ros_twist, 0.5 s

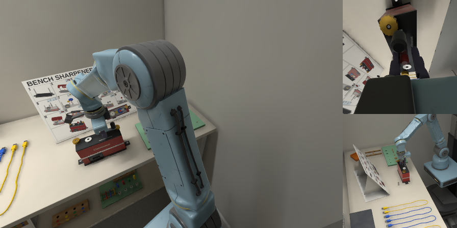R 500 76 121, 0 0 -100, -98 18 0, 23. Base. Camera 5 130 549, 59 -50 -64, -64 -76 0

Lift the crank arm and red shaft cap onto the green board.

twist: {linear: {x: 0.000, y: 0.000, z: -0.001}, angular: {x: 0.00, y: 0.00, z: 0.00}}
gripper: {position: 0.010}
cmd_vel: {linear: {x: 0.000, y: 0.000}, angular: {z: 0.000}}
